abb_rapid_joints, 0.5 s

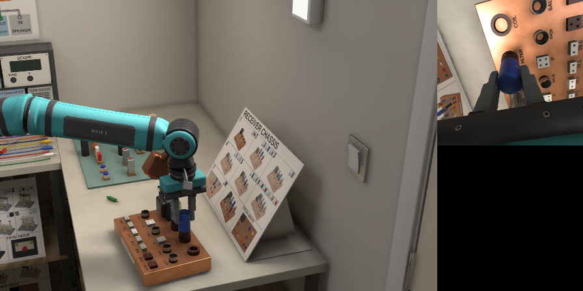R joints 87 6 93 0 81 -116, 99 -654 114, 0 -1 -100, -49 87 0, 30. Base. Camera -1236 -869 948, 90 8 -42, 9 -100 0
MoveAbsJ [86.6,5.6,93.1,-0.1,80.9,-116.0], vmax, fine, tool0;
g_MoveTo 30.4;
Set_base [0.0,0.0,0.0];

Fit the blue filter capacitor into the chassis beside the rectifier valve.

MoveAbsJ [86.6,5.9,94.7,0.0,79.2,-116.0], vmax, fine, tool0;
g_MoveTo 0.0;
